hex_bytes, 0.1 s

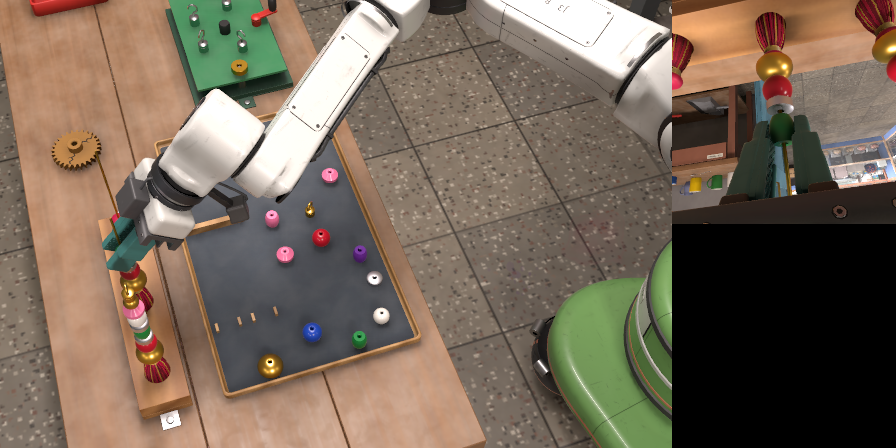R -266 939 600, -61 77 -20, 31 0 -95, 19. Base. Camera 1095, 0 83 56, 100 0 0

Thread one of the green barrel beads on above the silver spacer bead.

8077FE807800800800ADD800800800
